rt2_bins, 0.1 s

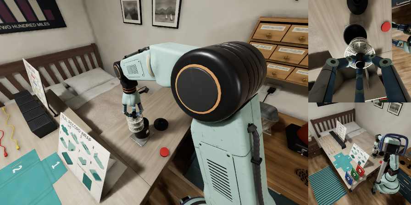R 474 139 279, -1 -1 -100, -97 23 1, 18, tips 0 -16 145, 15 9 145, -15 9 146. Base. Camera 51 181 719, 70 -26 -66, -35 -94 0

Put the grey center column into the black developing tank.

0 135 121 127 127 129 128 249 128 128 128 128 128 128 128 128 128 128 128 128
